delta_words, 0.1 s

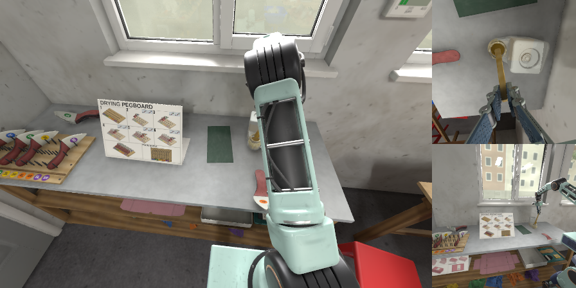R 256 518 654, 26 97 3, -10 0 99, 13. Base. Head 6 49. Camera 762, 0 75 66, 100 0 0

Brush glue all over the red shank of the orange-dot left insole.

R left 1 up 2 near 1 tipright 1 close 4 E499500
